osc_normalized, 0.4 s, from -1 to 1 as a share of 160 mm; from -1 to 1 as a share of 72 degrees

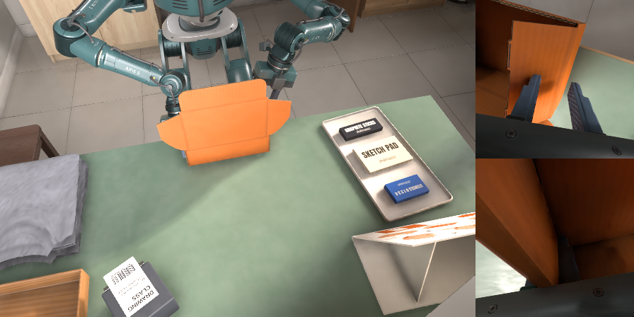R 559 -118 762, 47 1 -88, -1 100 0, 9. L 501 128 860, 6 -33 -94, -1 95 -33, 35. Base. Camera 1289 -56 1617, -62 8 -78, 18 98 -5

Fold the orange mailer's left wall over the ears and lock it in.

[0.000, 0.000, 0.000, 0.000, 0.000, 0.000, 1.00, 0.095, -0.138, -0.201, 0.214, -0.165, 0.023, -0.06, 0.000, 0.000, 0.000]
